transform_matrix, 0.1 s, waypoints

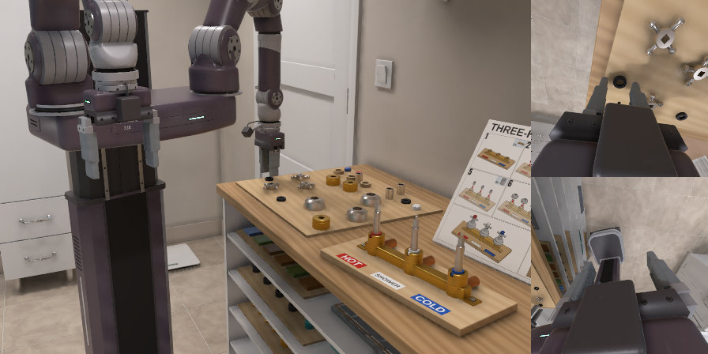R 357 -205 261, 0 0 -100, 0 -100 0, 94. L -46 450 39, 0 -1 -100, 99 -14 1, 42. Base. Camera 1156 -570 491, -73 61 -29, 64 77 -1
right matrix: 1.000 0.000 -0.001 0.357 0.000 -1.000 -0.001 -0.205 -0.001 0.001 -1.000 0.261; gripper: 0.094
left matrix: 0.144 0.990 0.004 -0.046 0.989 -0.144 -0.014 0.450 -0.013 0.006 -1.000 0.039; gripper: 0.042
base: 0.000 0.000 0.000

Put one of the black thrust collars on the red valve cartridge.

right matrix: 1.000 0.000 -0.001 0.357 0.000 -1.000 -0.001 -0.206 -0.001 0.001 -1.000 0.260
left matrix: 0.135 0.991 -0.007 -0.046 0.991 -0.135 -0.001 0.449 -0.002 -0.007 -1.000 0.030
